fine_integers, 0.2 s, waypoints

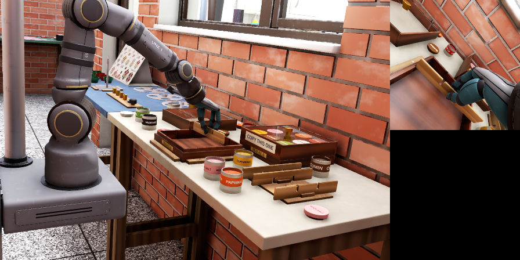R 481 60 861, 9 -1 -100, 100 2 9, 1, tips 13 33 104, 18 46 106, 3 46 105. Base. Camera -149 -1016 1175, 46 85 -25, 89 -46 9
48142,6004,86106,21515,21875,810,54,1323,3263,10406,1848,4560,10599,315,4592,10507,0,0,0

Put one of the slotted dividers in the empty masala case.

48462,6003,85889,21512,21843,814,33,1478,4288,10035,1761,3898,10366,341,4244,10335,-5,-15,-1
